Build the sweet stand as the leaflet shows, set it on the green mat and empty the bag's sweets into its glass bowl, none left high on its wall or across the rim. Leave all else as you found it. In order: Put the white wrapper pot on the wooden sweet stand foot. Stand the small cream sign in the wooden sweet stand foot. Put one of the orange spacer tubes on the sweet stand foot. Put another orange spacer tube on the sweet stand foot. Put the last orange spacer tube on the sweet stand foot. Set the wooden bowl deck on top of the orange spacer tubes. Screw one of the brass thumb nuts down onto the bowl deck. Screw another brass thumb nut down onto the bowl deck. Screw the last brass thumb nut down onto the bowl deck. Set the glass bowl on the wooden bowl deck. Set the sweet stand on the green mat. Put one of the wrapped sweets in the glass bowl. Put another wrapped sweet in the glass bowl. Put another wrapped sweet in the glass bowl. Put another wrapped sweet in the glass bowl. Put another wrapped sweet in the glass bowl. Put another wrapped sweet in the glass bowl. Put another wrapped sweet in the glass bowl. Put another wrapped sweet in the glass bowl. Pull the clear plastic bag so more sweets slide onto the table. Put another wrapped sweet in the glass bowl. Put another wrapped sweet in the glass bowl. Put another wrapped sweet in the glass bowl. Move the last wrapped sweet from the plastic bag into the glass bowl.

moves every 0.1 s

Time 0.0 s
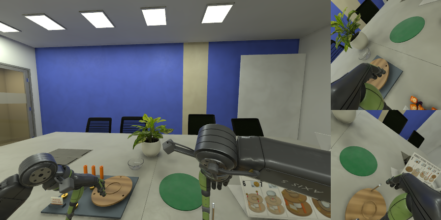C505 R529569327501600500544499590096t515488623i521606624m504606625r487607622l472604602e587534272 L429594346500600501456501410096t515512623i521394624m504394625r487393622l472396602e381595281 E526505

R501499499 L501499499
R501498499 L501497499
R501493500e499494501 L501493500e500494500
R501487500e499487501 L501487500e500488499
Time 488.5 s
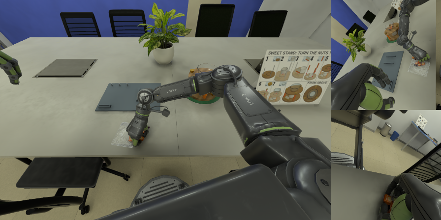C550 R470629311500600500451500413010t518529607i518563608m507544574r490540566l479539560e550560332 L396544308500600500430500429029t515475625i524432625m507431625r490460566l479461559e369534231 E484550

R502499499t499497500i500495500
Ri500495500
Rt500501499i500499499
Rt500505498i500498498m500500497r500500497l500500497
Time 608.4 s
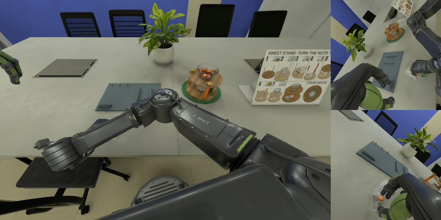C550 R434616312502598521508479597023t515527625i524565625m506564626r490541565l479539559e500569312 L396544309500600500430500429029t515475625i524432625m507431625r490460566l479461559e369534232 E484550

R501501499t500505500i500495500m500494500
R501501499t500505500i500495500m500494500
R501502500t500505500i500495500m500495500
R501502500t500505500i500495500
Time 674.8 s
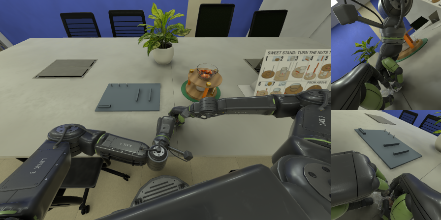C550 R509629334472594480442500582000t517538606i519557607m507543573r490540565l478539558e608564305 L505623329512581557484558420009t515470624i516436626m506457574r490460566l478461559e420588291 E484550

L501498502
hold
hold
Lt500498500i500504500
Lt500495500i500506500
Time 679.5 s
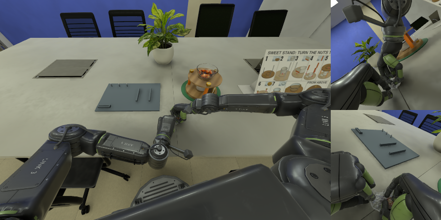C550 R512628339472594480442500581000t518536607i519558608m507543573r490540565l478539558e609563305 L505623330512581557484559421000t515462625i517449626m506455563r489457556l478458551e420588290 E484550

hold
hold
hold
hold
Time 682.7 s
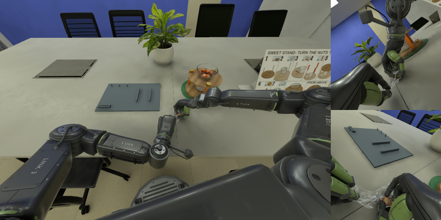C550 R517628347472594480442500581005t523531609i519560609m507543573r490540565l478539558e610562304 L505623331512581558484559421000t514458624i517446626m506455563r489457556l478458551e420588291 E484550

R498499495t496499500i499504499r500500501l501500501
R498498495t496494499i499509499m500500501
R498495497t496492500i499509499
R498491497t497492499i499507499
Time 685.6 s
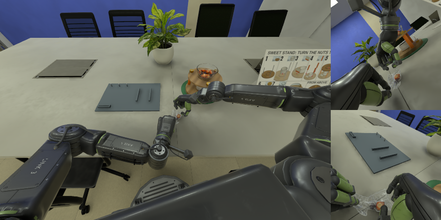C550 R517620346472594480442500582017t517524606i517569608m507543574r490540566l479539559e611559303 L505623330512581557484559421000t514458624i517446626m506455563r489457556l478458551e420588290 E484550

hold
hold
hold
hold
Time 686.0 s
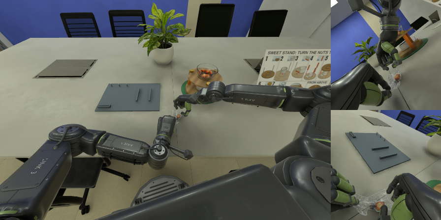C550 R517620346472594480442500582017t517524606i517569608m507543574r490540566l479539559e611559303 L505623330512581557484559421000t513458624i517446626m506455563r489457556l478458551e420588290 E484550

hold
hold
hold
hold
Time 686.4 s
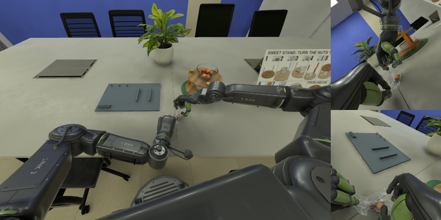C550 R517620346472594480442500582017t517524606i517569608m507543574r490540566l479539559e611559303 L505623330512581557484559421000t513458624i517446626m506455563r489457556l478458551e420588290 E484550

hold
R496501492500498499500t501504501i501495500
R492502486501497499500
R490503483501496499500i501495500
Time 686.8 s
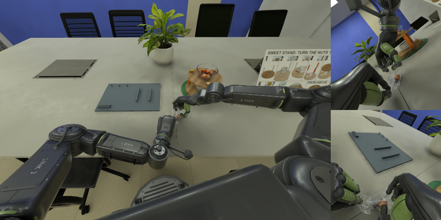C550 R515620344473594480440500580013t517527607i518566608m507543574r490540566l479539559e611559303 L505623330512581557484559420000t513458624i517446626m506455563r489457556l478458551e420588290 E484550

R491503483501496499500t500503500i500495500
R492503484501496498500i500495500
R492502486501496499500t500502499i501495500
R495501491t500503500i501495500
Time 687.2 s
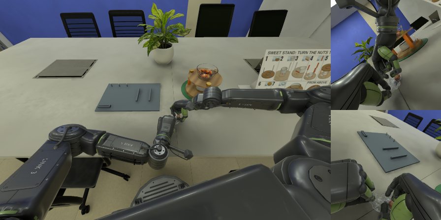C550 R512622338476595480436500577007t517530607i518561608m507543574r490540566l479539559e610560304 L505623330512581557484559421000t513458624i517446626m506455563r489457556l478458551e420588290 E484550

Rt500503500i501495500
Rt500504500i500495500
Rt500504500i500495500
Rt500504500i500495500
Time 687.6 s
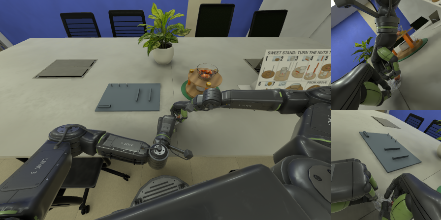C550 R512622337476595480435500576000t518534607i519554608m507543574r490540566l479539559e610561304 L505623330512581557484559421000t513458624i517446626m506455563r489457556l478458551e420588290 E484550

R499501499t500503500
R499504499t500503499
Rt500503499i500499499
Rt500504500
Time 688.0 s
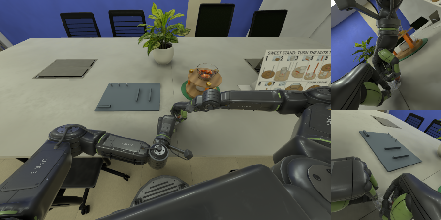C550 R512624337476595480435500576000t518538606i519551608m507543574r490540566l479539559e610561304 L505623330512581557484559420000t513458624i517446626m506455563r489457556l478458551e420588290 E484550

Rt500504500
Rt500505500
Rt500501499i500497499
Rt501501498i501497498m500500498r500500498l500500498
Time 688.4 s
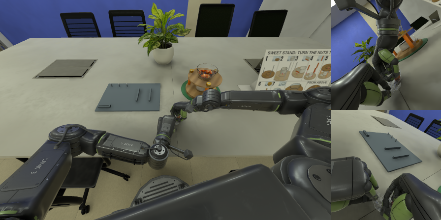C550 R512624337476595480435500576000t517540607i519552608m507543574r490540566l479539559e610561304 L505623330512581557484559421000t513458624i517446626m506455563r489457556l478458551e420588290 E484550

Rt501501498m500500497r500500497l500500497
R499501499m500500497
R499504499t500502499m500500497r500500497l500501498
R500505499m500500497r500501498l500501498
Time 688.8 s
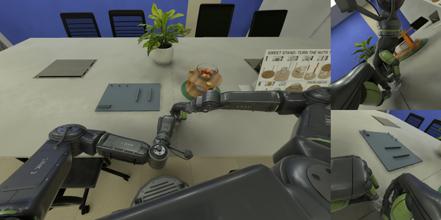C550 R511625337476595480435500576000t518540606i520551607m507543570r490540562l479540556e609562305 L505623330512581557484559421000t513458624i517446626m506455563r489457556l478458551e420588290 E484550

R500505499r500501498
R500504499m500501499
R499504499i500497499m500501499e498499502
R499504500t500504498i500495498
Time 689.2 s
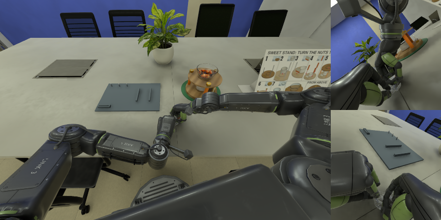C550 R511627337476595480435500576000t518540606i519551608m507544568r490541561l478540555e609562305 L505623330512581557484559420000t513458624i517446626m506455563r489457556l478458551e420588290 E484550

R499504500t501505498m500500497r500501498l500501498
R500505499i501495497r500500497
R500504498m500500497r500501497l500501498
R499502498m500500497r500501497l500501498
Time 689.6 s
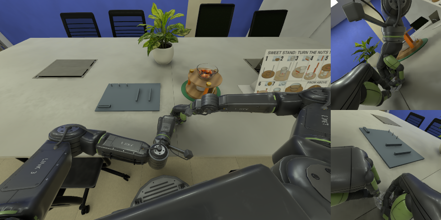C550 R512629337476595480435500576000t518540606i519550607m507544565r490542558l478541553e609562305 L505623330512581557484559421000t513458624i517446626m506455563r489457556l478458551e420588291 E484550

R499498499m500501498
Rm500501498
hold
Rl500500499
Rr499501499
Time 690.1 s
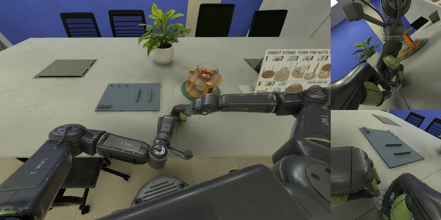C550 R512629337476595480435500576000t518540606i519550607m507545563r490542556l478542551e609562305 L505623330512581557484559421000t513458624i517446626m506455563r489457556l478458551e420588290 E484550

hold
hold
R500498500 L499499498
R502498502500501499500 L498499497
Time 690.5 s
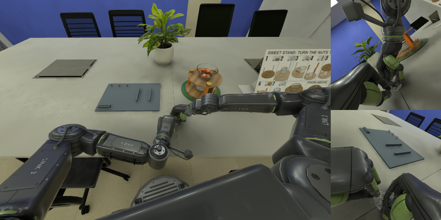C550 R512629337476595480435500576000t518540606i519550607m507545563r489543556l478542551e609562305 L505623330512581557484559421000t512458624i517446626m506455563r489457556l478458551e420588290 E484550

R503498504 L497499495
R502498504500501500500 L497498495
R502499504 L497498496
R503499504501501500500 L497498496
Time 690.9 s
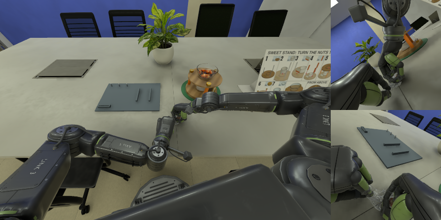C550 R513628339476595480436500577000t518540606i519550607m507545563r489543556l478542551e609562305 L504623329512581557484559421000t512458624i517446626m506455563r489457556l478458551e419589290 E484550

R504500504 L497499495
R503500504500502500500 L497499494
R504500506 L496499494
R499500498500500500500 L500499500
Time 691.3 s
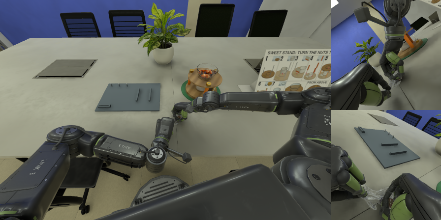C550 R513628340475595480437500578000t519540606i520550607m507545563r489543556l478542551e609562305 L504623327512581558484559421000t513458624i517446626m506455563r489457556l478458551e418589290 E484550

R499501496
L500498500
hold
hold
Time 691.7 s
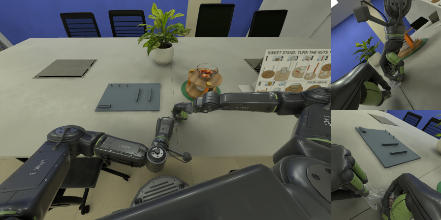C550 R513628340475595480437500578000t519540606i519550607m507545563r489543556l478542551e609562305 L504623328512581557484559421000t513458624i517447626m506455563r489457556l478458551e419589290 E484550

hold
R500500499500501499500
R501500501 L498499498
R502499503500501500500 L497499496
R503499505500502500500 L497499495
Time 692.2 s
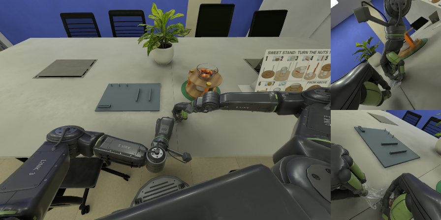C550 R514628340476595480438500578000t519540606i519550607m507545563r489543556l478542551e609562305 L503623328512581557484559421000t513458624i517446626m506455563r489457556l478458551e418589290 E484550

R504500506 L497499494
R504501506 L496499493
R505501507501502499500 L496499493
R507501508 L495499493
